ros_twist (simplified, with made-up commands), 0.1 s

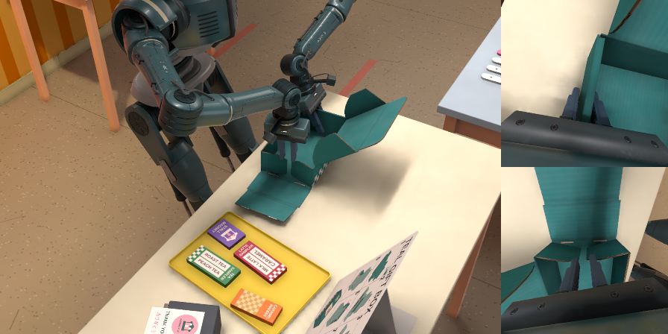R 407 -122 77, 1 6 -100, -97 -25 -3, 20. L 396 94 22, 46 2 -89, 7 -100 2, 20. Base. Camera 1030 -1201 1179, -42 61 -68, 84 55 -3

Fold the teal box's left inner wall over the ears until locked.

right_twist: {linear: {x: 0.005, y: 0.001, z: 0.063}, angular: {x: 0.00, y: 0.00, z: 0.00}}
right_gripper: {position: 0.020}
left_twist: {linear: {x: 0.002, y: -0.003, z: 0.077}, angular: {x: 0.00, y: 0.00, z: 0.00}}
left_gripper: {position: 0.020}
cmd_vel: {linear: {x: 0.000, y: 0.000}, angular: {z: 0.00}}
